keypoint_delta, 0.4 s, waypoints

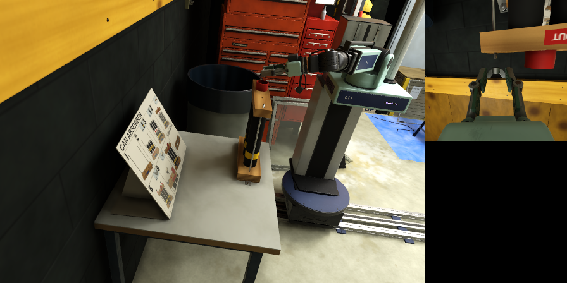R 245 371 1106, -90 34 27, -29 0 -96, 37. Camera 731, 5 54 84, 100 -9 0

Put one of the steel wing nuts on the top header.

R500514500489501465510501535
